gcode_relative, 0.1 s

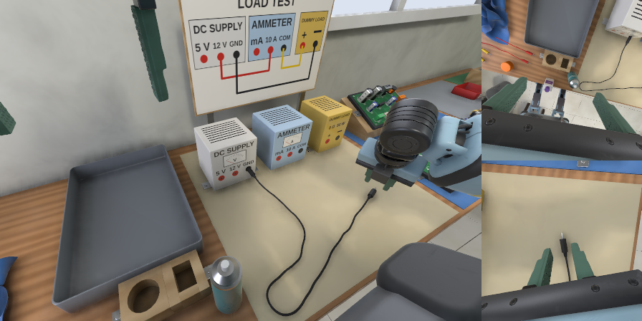R 372 -521 862, 12 -39 -91, -95 -30 0, 32. L 431 -16 1161, 0 0 -100, 0 -100 0, 110. Base. Head -30 40. Camera 212 -43 1240, 67 -38 -64, -50 -87 0

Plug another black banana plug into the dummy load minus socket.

G4 P0
